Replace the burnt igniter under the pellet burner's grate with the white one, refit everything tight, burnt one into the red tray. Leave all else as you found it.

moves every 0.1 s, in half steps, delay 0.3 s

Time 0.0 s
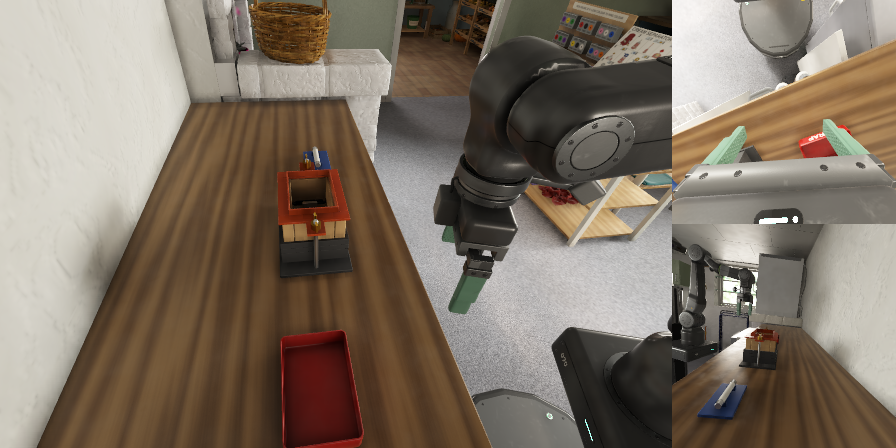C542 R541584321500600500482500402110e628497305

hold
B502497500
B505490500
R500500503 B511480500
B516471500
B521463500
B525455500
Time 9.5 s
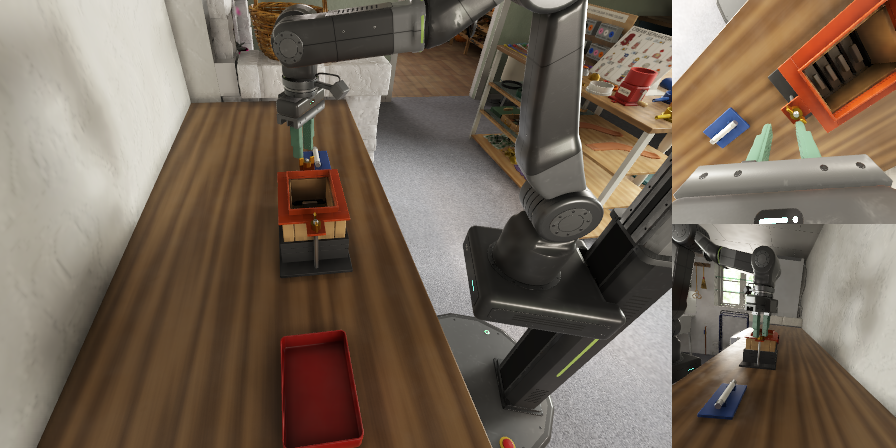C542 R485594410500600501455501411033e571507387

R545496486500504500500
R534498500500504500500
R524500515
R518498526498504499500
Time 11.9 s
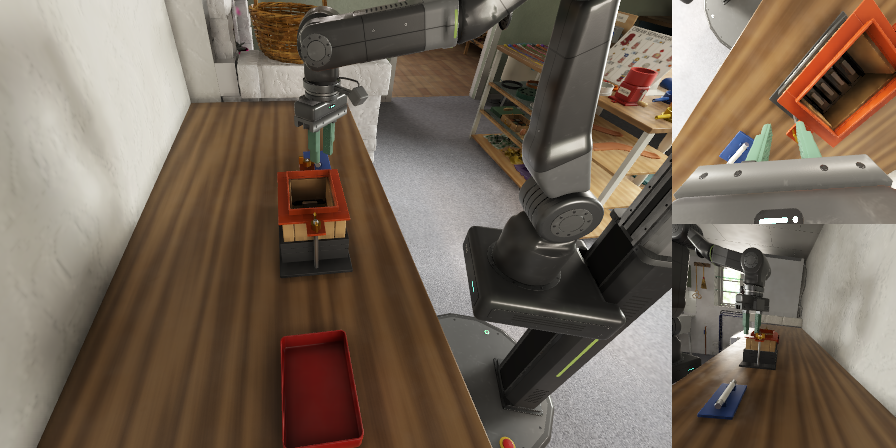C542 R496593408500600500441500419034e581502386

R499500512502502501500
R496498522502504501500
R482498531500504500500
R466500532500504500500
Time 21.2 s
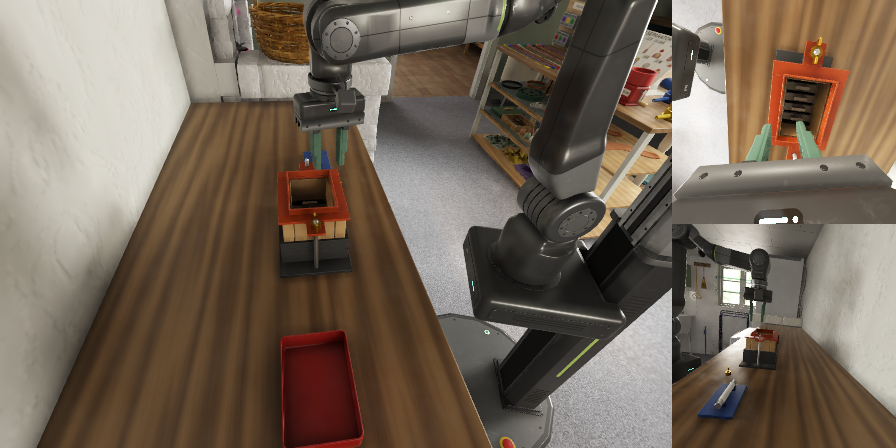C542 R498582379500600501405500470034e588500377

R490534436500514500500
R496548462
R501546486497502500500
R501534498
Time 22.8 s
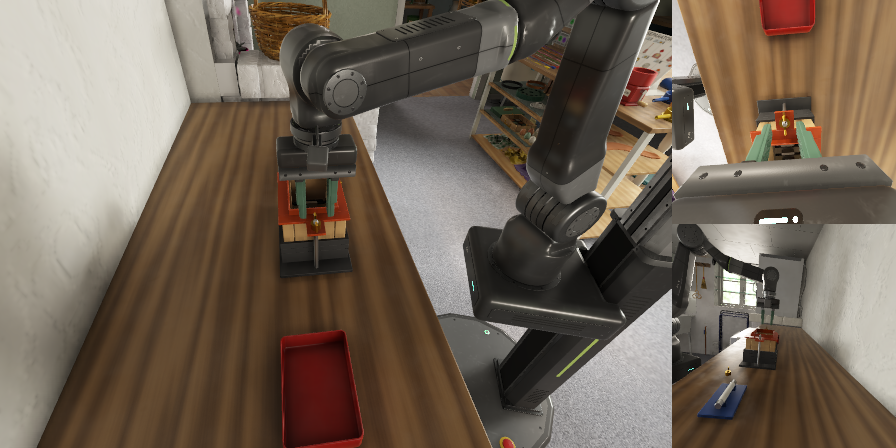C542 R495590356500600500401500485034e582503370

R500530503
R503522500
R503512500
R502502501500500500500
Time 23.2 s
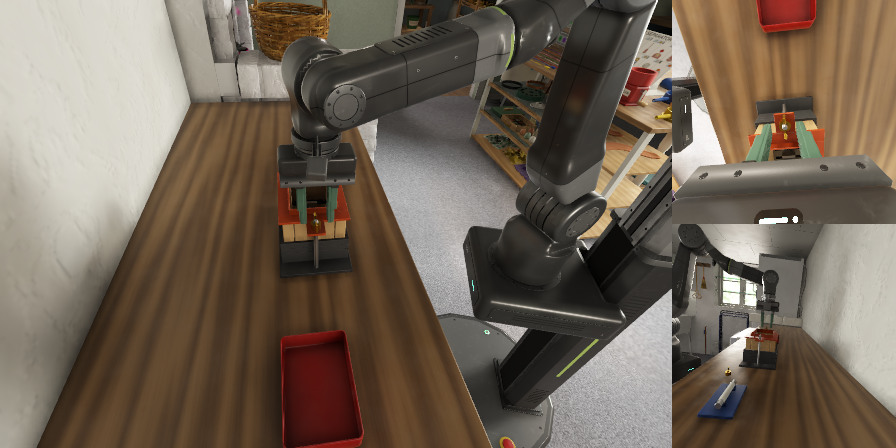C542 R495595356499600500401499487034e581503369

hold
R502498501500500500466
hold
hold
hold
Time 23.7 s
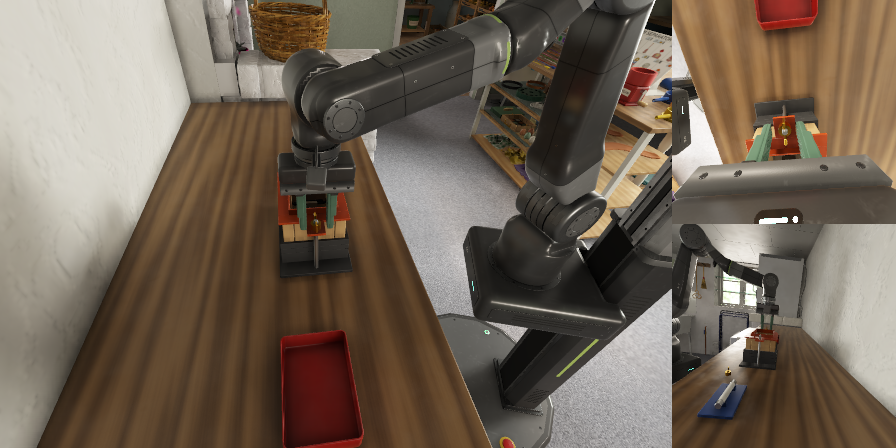C542 R495597356500600501401500487034e580504369

hold
hold
hold
hold
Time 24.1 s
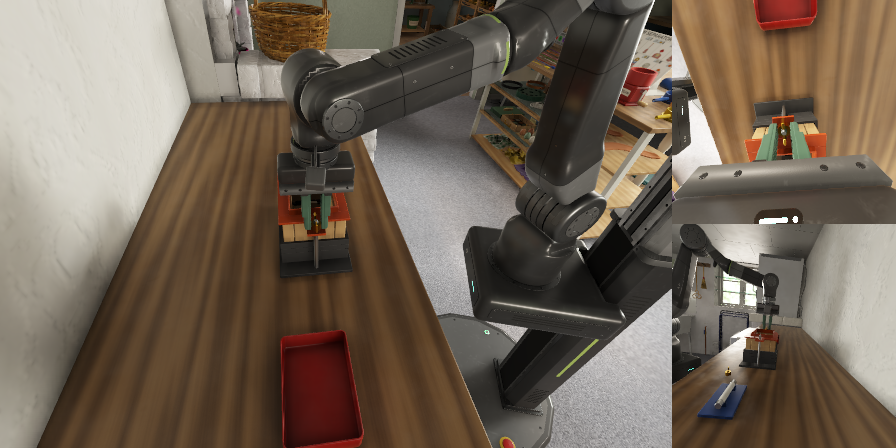C542 R494597356499600501401500487017e580504369

R504498501500462500500
R504498501500422500500
R504498501500410500500
R504498501500408500500
R504498501500408500500
R504498501500414500500
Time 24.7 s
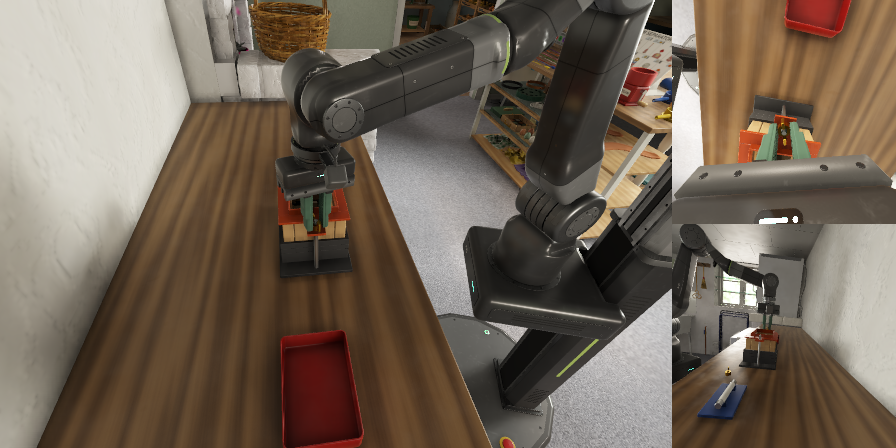C542 R494597356499600500417500445017e580504369

R504498501500446500500
hold
hold
hold
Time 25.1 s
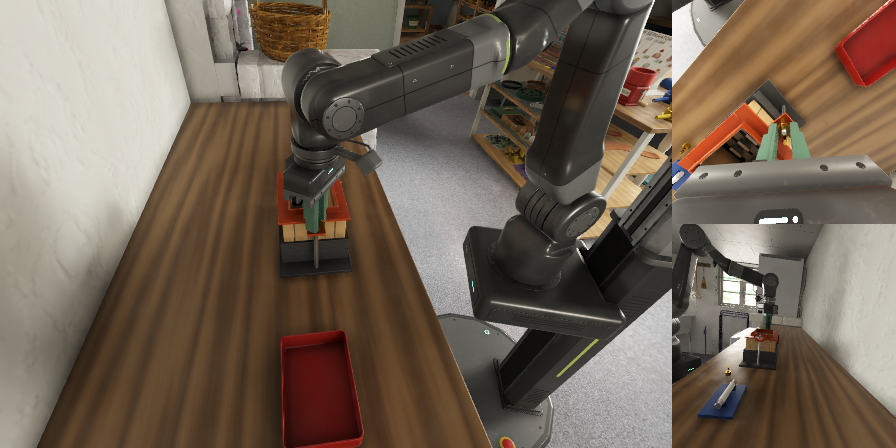C542 R494597356499600500461500408017e580504369

R504498501500500500517
hold
hold
hold
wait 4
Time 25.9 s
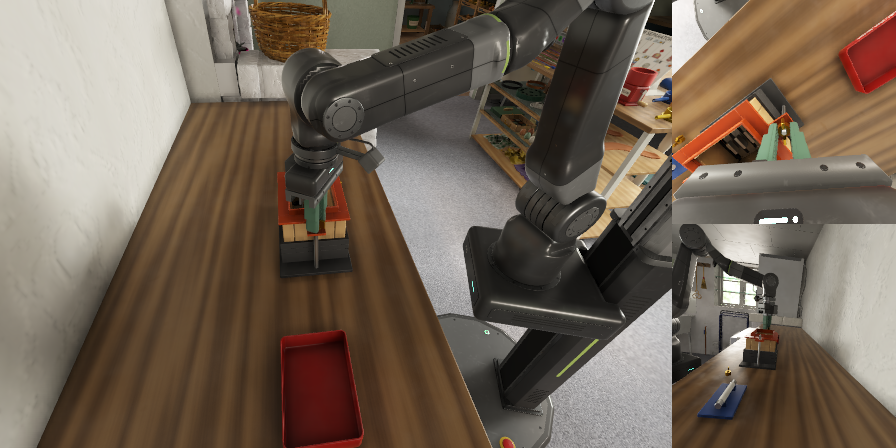C542 R494597356499600500462500408017e580504369

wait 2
R487488501
R474480498
R472486497
R479496492
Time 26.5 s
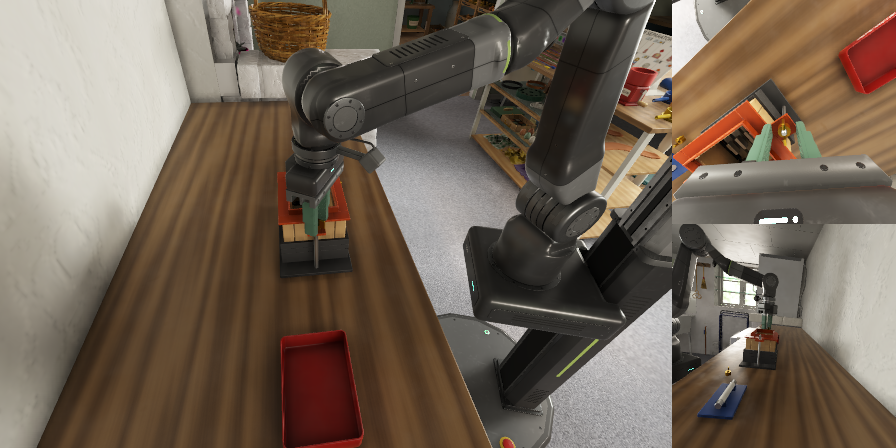C542 R494596356500600500462500408034e580504369

R483498483500502500500
R489498475500504500500
R496498472
R507498473499504502500
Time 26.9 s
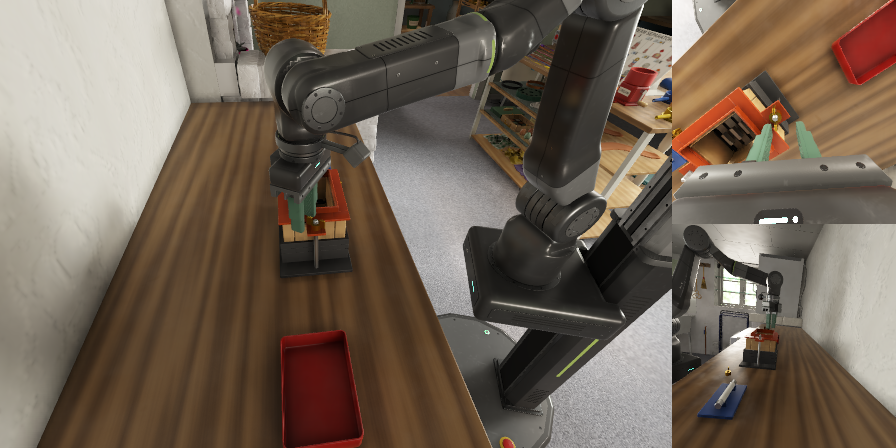C542 R488594354500600500461500408034e575506367

R528498476
R545498479500504500500
R544498490500504500500
R532498504500504500500
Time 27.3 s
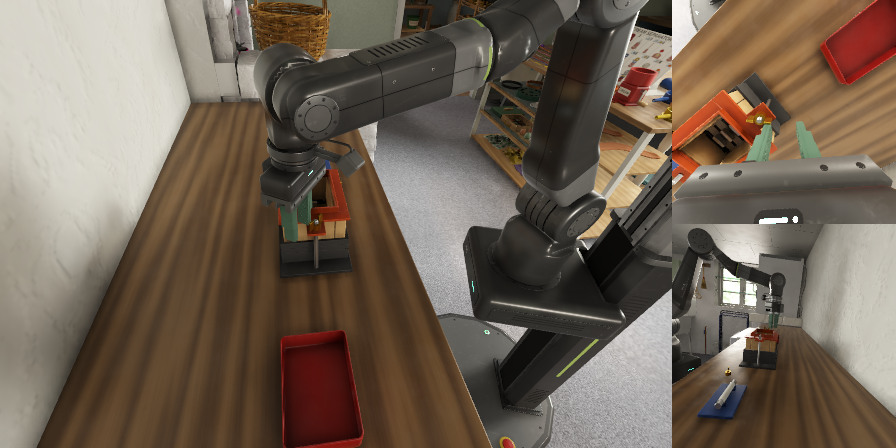C542 R488594348499600500459500409034e576506366

R521498518498504499500
R517498527498504499500
R509498532500504500500
R498498530501504498500
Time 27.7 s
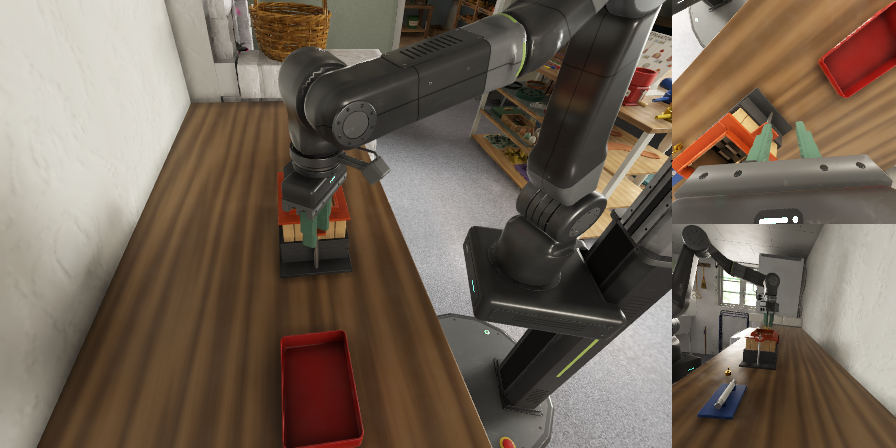C542 R496594347499600500456500410033e582503367

R476498529501504498500
R460498528500504500500
R461498516502504501500
R472500501502504501500
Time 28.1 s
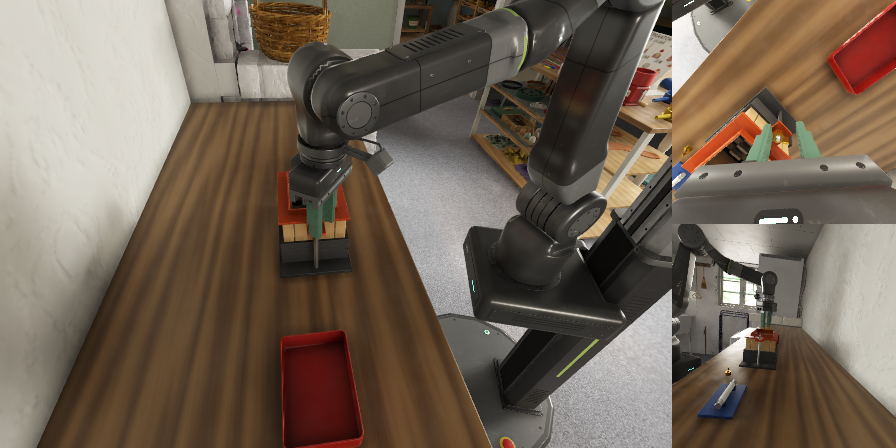C542 R496594353500600500454500411033e581503369

R479498485499504502500
R483498475499504502500
R493498472
R506498472500504500500
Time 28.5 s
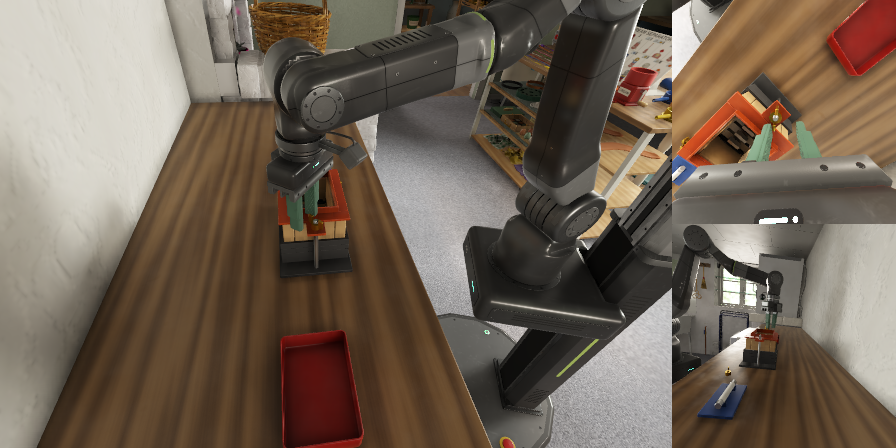C542 R488594355500600500451500413034e575506368

R526498472500504500500
R541498475499504502500
R541498485499504502500
R533498502500504500500
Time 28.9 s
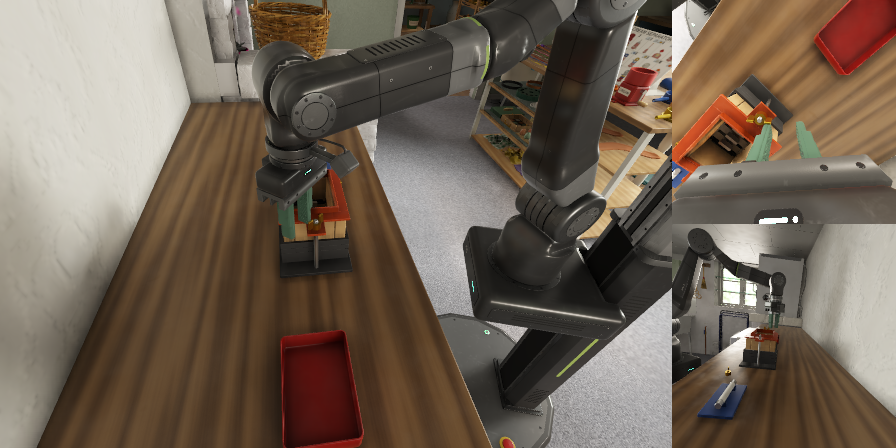C542 R488594349500600501448501414034e575506366

R525498516498504499500
R521498525498504499500
R513498529500504500500
R500498530500504500500
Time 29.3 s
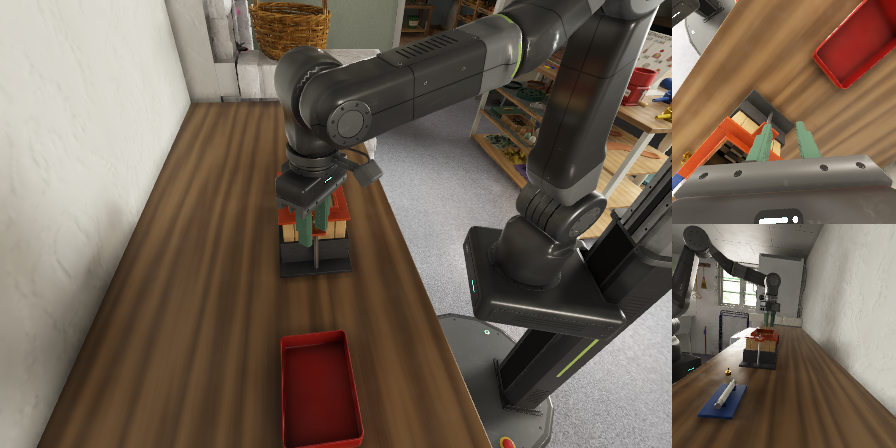C542 R495594347499600500446500416033e581504367

R479498532501504498500
R462498532501504498500
R462498522500504500500
R471500506
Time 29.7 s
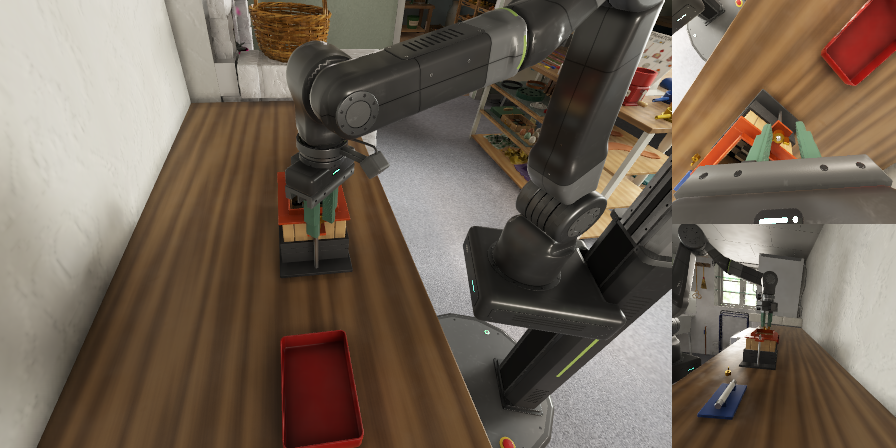C542 R496593353499600500444499417033e581503369

R478498489502504501500
R481498479
R489498482499502502500
hold
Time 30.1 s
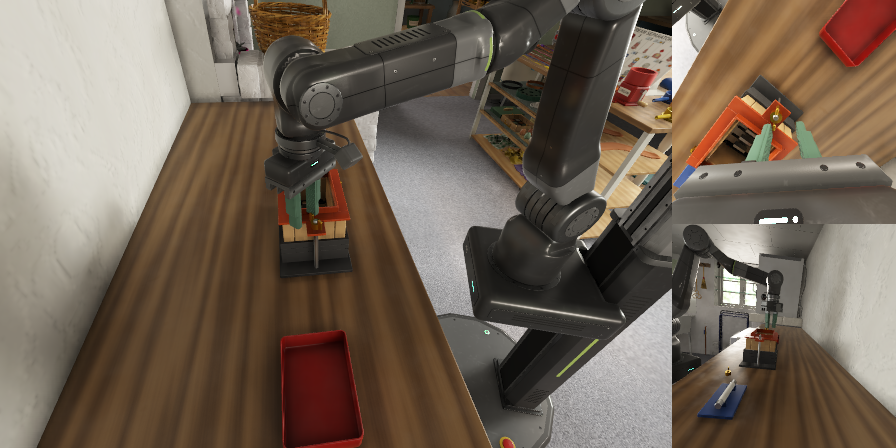C542 R488593356500600500441500419034e575506368

hold
hold
hold
R504498491500502500500
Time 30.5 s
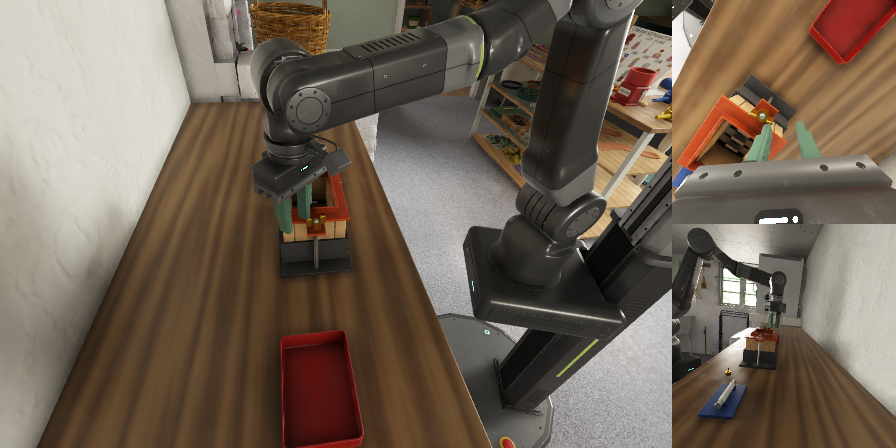C542 R486593353500600500440500420034e574507367

R508498479500504500500
R522498469500504500500
R537498470500504500500
R539498481499504502500
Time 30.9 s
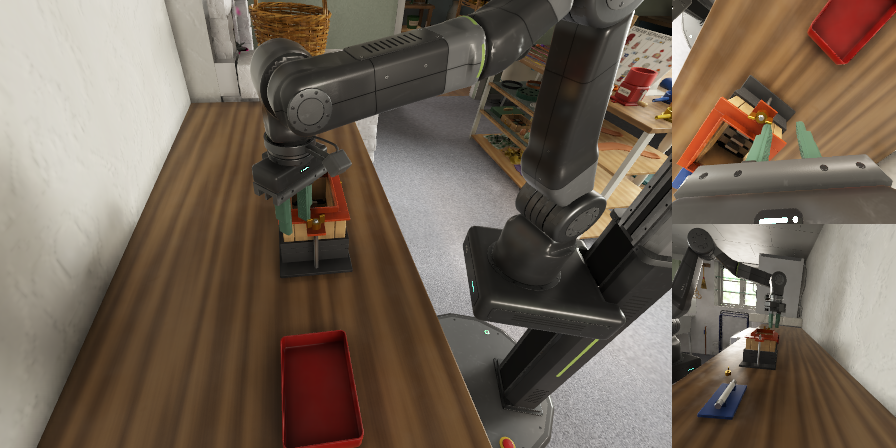C542 R486593351500600500439500421034e574507366

R531498498499504502500
R527498515500504500500
R522498524500504500500
R516498529500504497500
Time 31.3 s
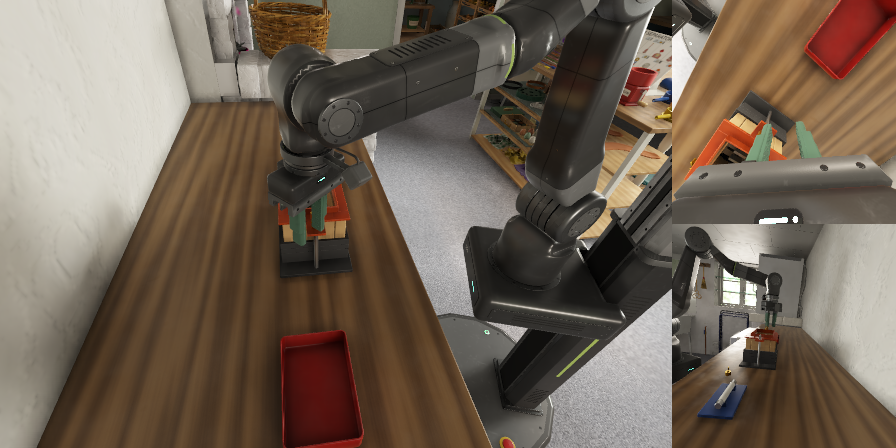C542 R493593347499600500437500422033e579504366

R505496531500504497500
R484498533500504500500
R467498535502504501500
R464498526502504501500
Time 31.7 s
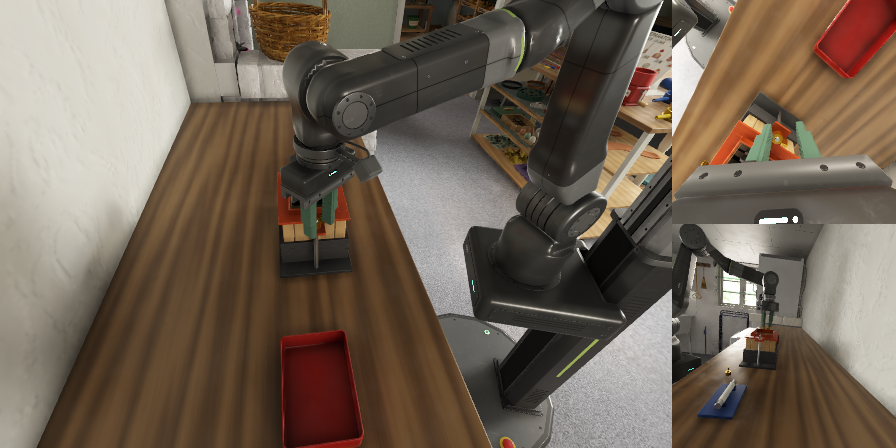C542 R496593352500600500435500424033e582503368

R471498509500504500500
R477498491500504500500
R479498482
R486500475499504502500
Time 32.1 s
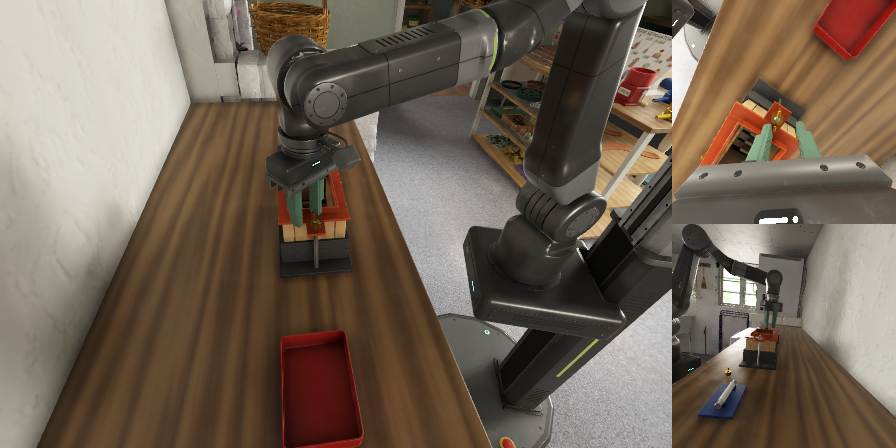C542 R489593357500600500432500426034e576505369

R499498472
R518498469499504502500
R535498466500504500500
R538498476500504500500
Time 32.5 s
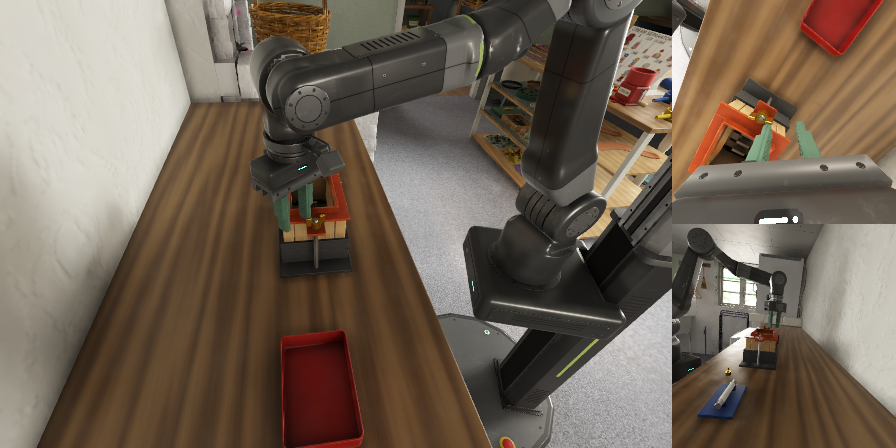C542 R486593352500600500430500428034e573507366

R530498492500504500500
R526498512500504500500
R526498522500504500500
R520498527500504500500
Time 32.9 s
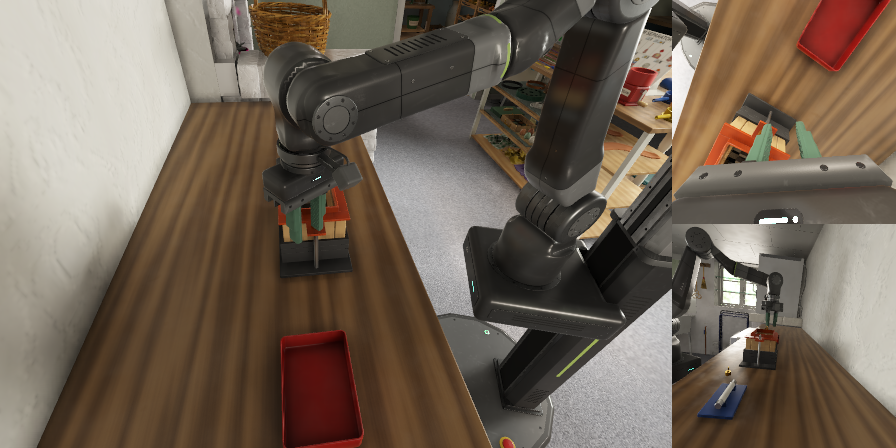C542 R492593347500600501428500430033e578505366

R508498530500504500500
R486498537
R472498539
R467498528500500500500
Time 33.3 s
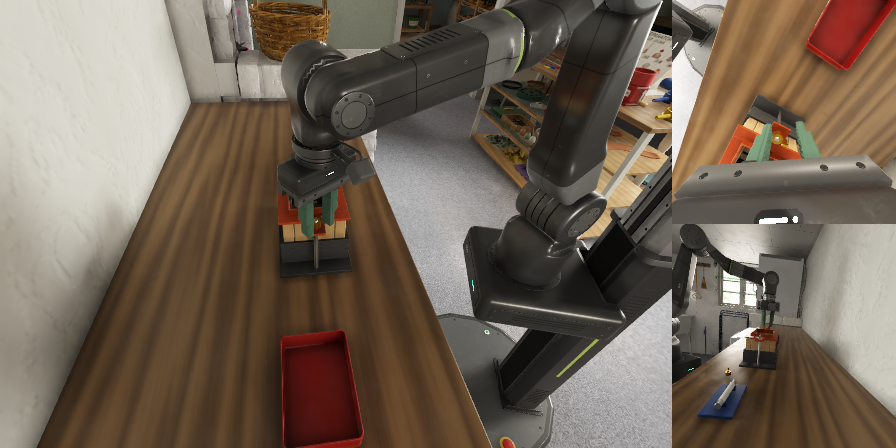C542 R495593352499600500426500432033e582503368

R477500511
R511500498
R539502491
R535506493
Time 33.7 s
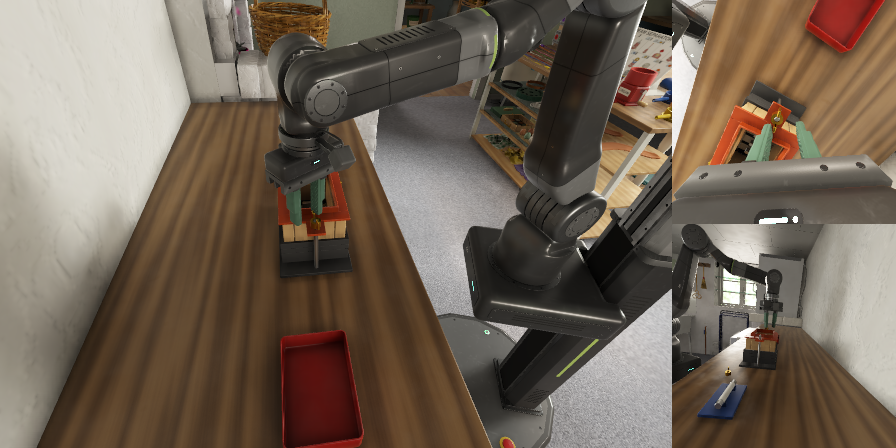C542 R489593357500600500426500433034e577505369

R513510499
R502510501
R502506501
hold
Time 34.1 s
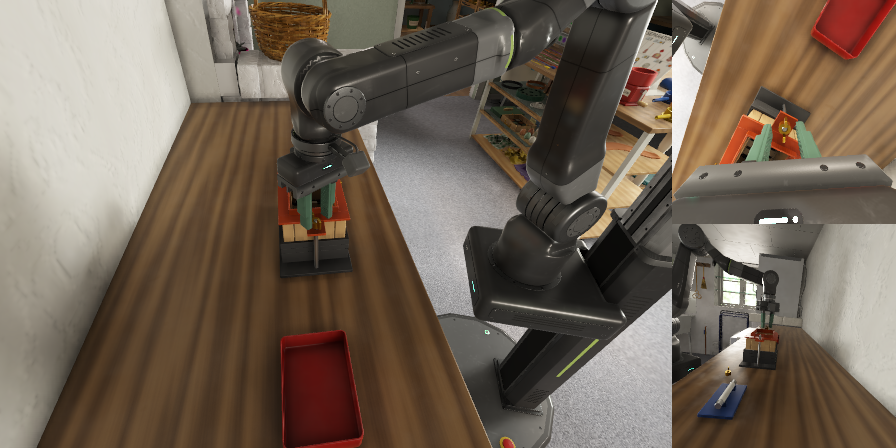C542 R495594356499600500426500433034e581503369

hold
R502498501500500500466
hold
hold
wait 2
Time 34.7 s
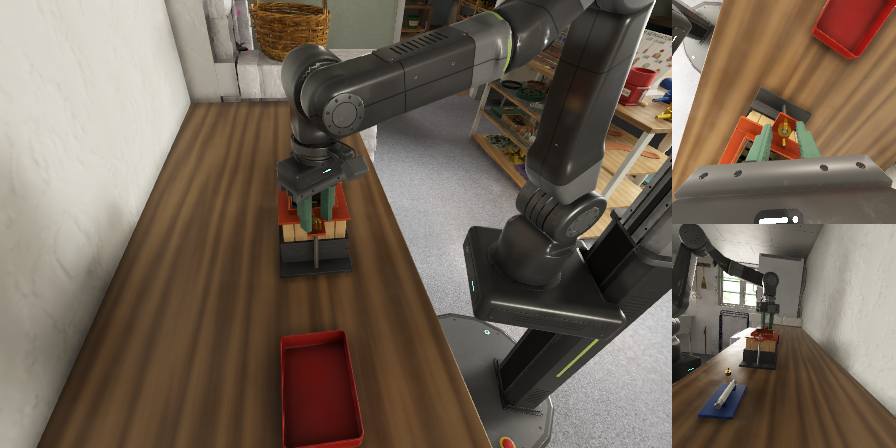C542 R494595356500600500426500433034e580504369

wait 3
R502496501
R502494501
R504494501
hold
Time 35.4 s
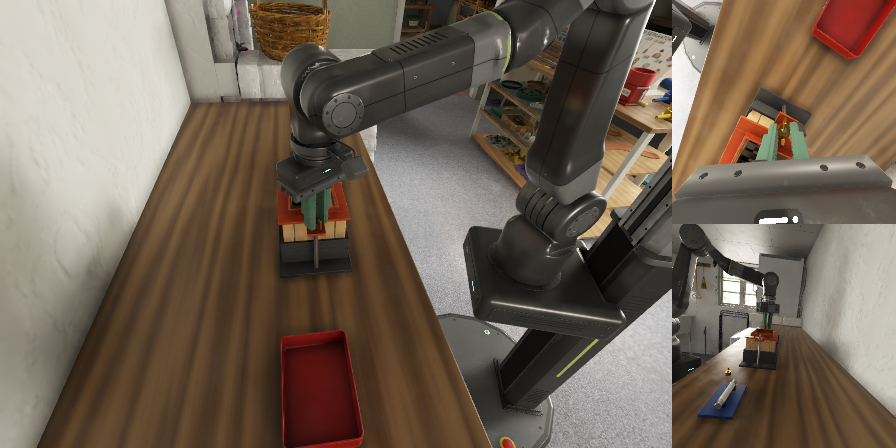C542 R494595356500600500426500433016e580504369

R502498501
hold
R502494501
R503474500
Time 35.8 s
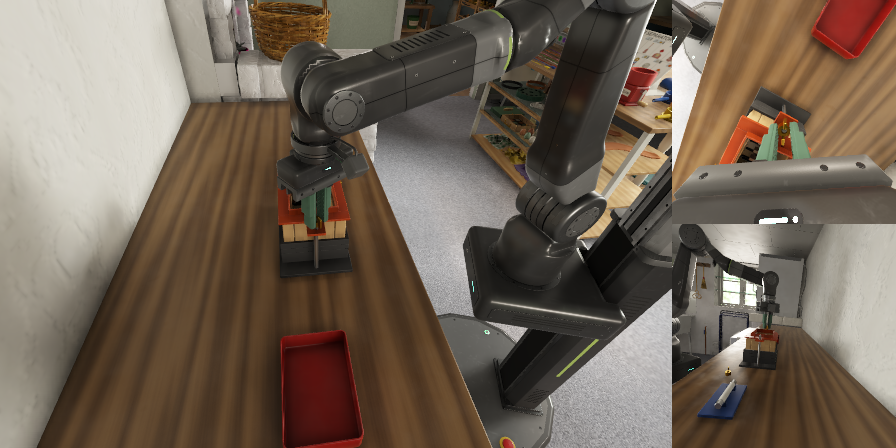C542 R495595356500600500426500433016e581503369

R500456497500498500500
R487464483500492500500
R474490468500488500500
R462530457500482500500
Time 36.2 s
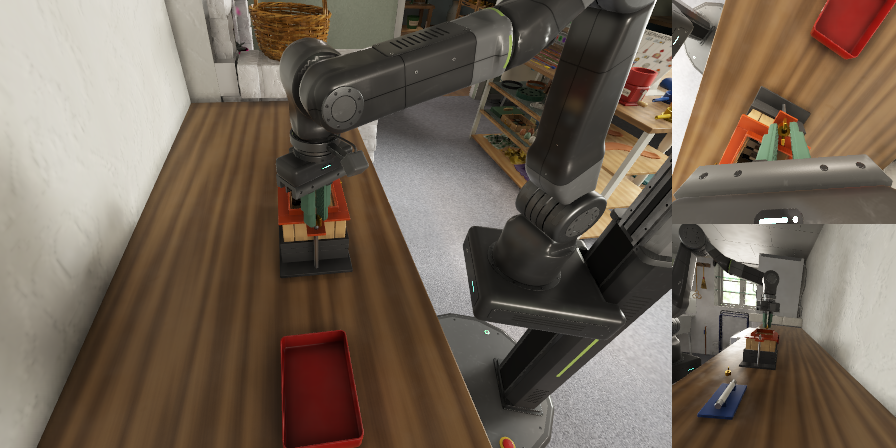C542 R494591355500600500426500432016e582503370

R457564451500478500500
R456582448499478502500
R458586452499480502500
R464588458499482502500
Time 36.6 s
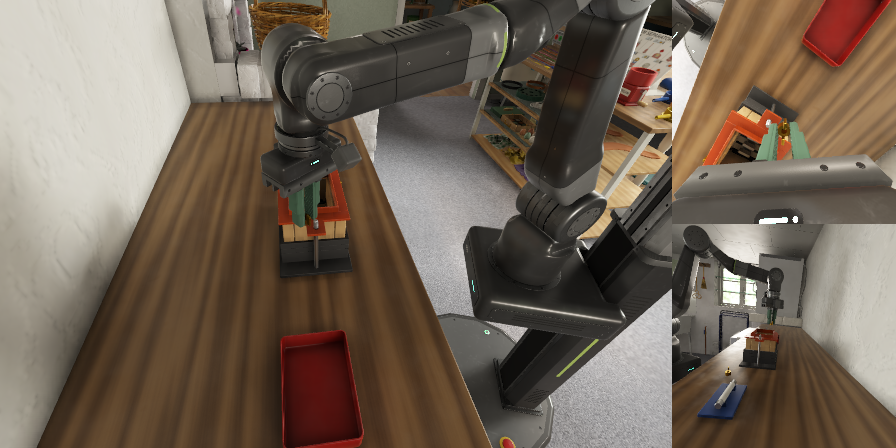C542 R488593348500600501434501425016e573508364

R470588463499486502500
R481572476499490502500
R491552488499494502500
R498534496
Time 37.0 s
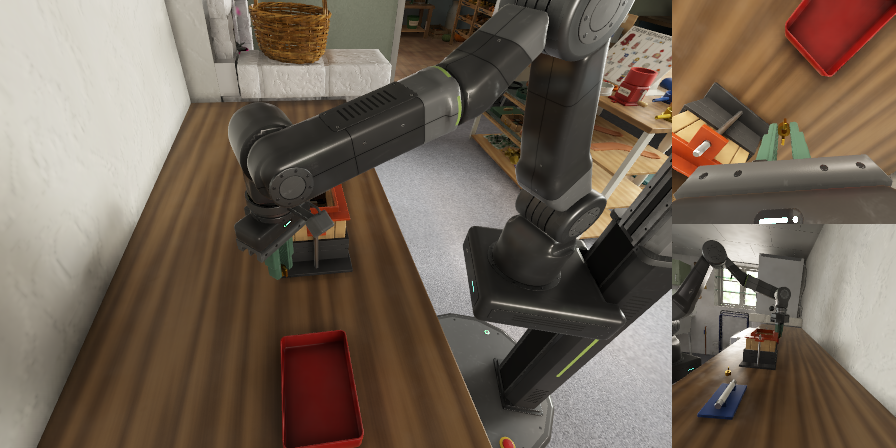C542 R479613337500600501446501416016e560517356

R500520500
R502508501500500500500
hold
hold
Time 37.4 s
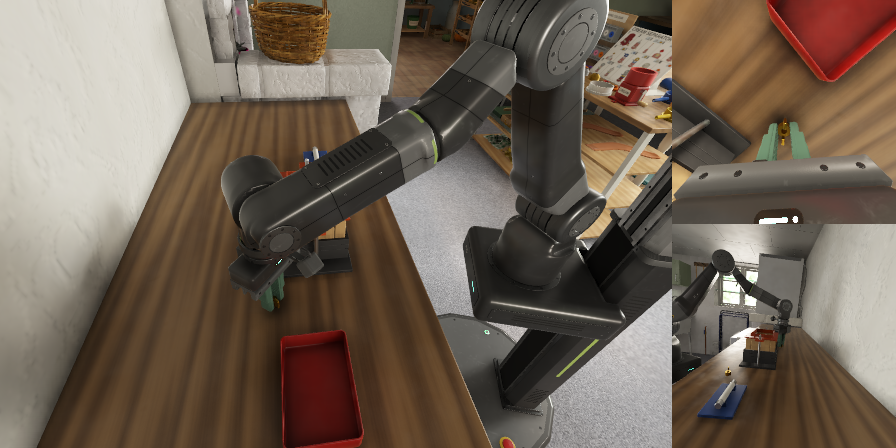C542 R476624334500600500450500414016e556521353

R503500502500500500518
hold
hold
hold
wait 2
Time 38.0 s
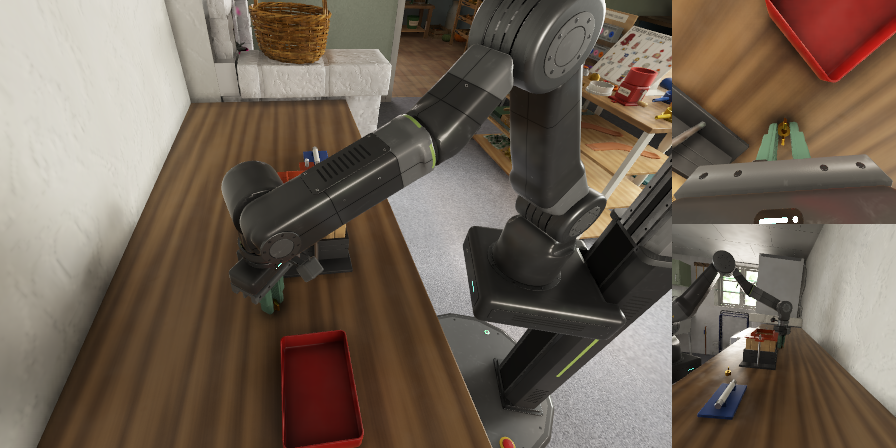C542 R476625334500600500450500414027e556521353

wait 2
R502474501
R502450501
R502424501
R503408502500500500540
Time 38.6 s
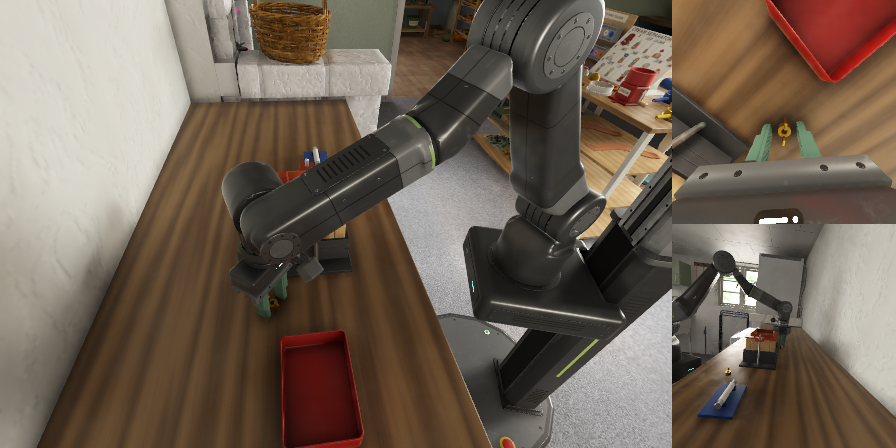C542 R476623334500600500450500414034e556520354

R506398512500506500540
R511402525500514500540
R516414546500524500540
R523428564500534500540
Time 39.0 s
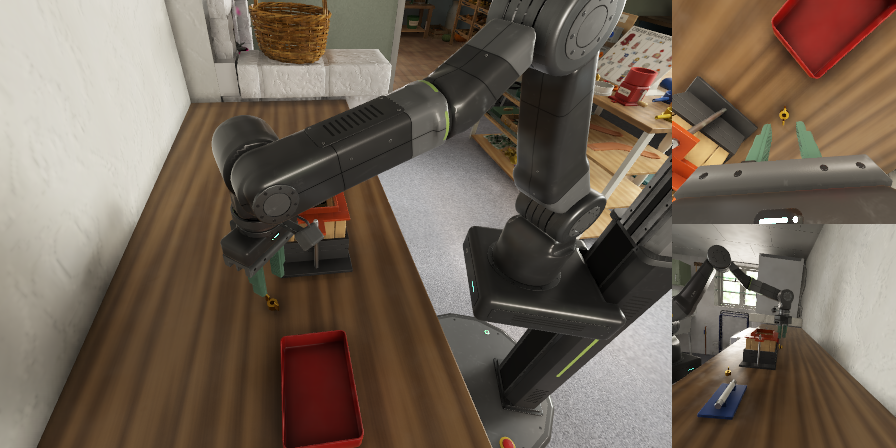C542 R477604335499600500448500415034e562515357

R529442579500544500532
R532454588498550499500
R533460591498550499500
R533462591501550498500
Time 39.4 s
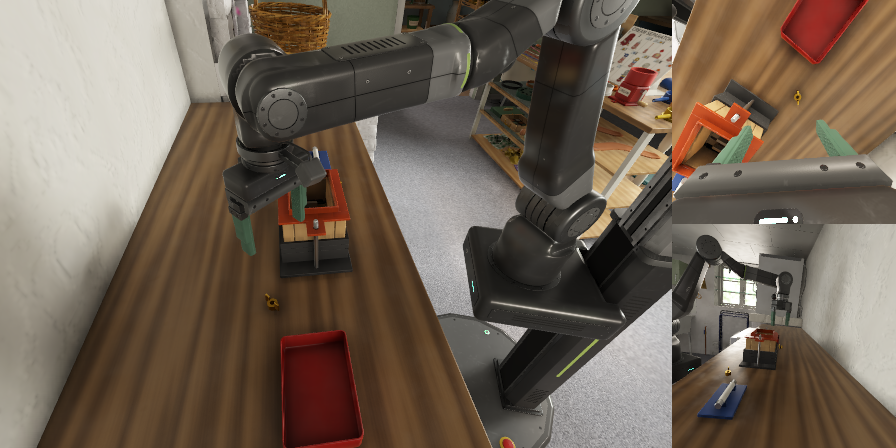C542 R481588348499600500428500430105e570509365

R534468592501552498500
R532480588500550500500
R527512572500540500500
R519540551502528501500
